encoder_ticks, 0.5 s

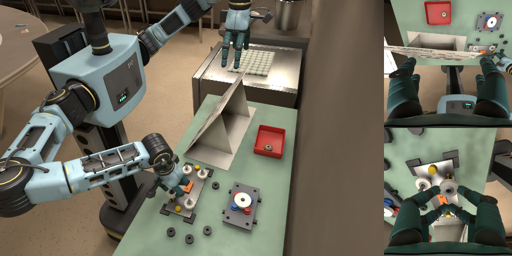R joints 104 72 -111 126 94 -70 -118, 393 -221 74, 4 21 -98, -99 17 0, 28, tips 19 -21 131, 19 24 131, -19 7 126, -19 -6 126. L joints 126 14 -91 57 -63 115 -42, 491 88 401, 0 0 -100, 0 -100 0, 112, tips 19 66 131, 19 -66 131, -19 -66 131, -19 66 131. Torso joints 654. Base. Camera 640 -609 729, -30 68 -67, 93 37 -5
3226,2868,786,3480,3118,1249,702,28,19,-21,131,19,24,131,-19,7,126,-19,-6,126,3485,2205,1012,2692,1329,3356,1575,112,19,66,131,19,-66,131,-19,-66,131,-19,66,131,654,0,0,2048

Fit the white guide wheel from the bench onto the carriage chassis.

3204,2863,776,3475,3096,1272,702,14,19,-7,126,19,0,123,-19,2,124,-19,-1,124,3485,2205,1012,2692,1329,3356,1576,112,19,66,131,19,-66,131,-19,-66,131,-19,66,131,654,0,0,2048
